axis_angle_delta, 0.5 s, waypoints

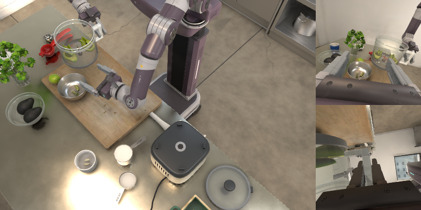R 344 -133 189, 7 91 -41, -100 6 -4, 20. L 554 82 262, 19 -98 -9, -98 -19 0, 94. Base. Camera 822 737 1189, -34 -35 -87, -71 70 -1

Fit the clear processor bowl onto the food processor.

right position: 8.6 -0.8 5.3; rotation: 0.08 -0.42 0.90 4.0; gripper: 0.0
left position: -0.1 -0.5 0.1; rotation: -0.95 -0.32 -0.04 1.4
base: 0.0 0.0 0.0
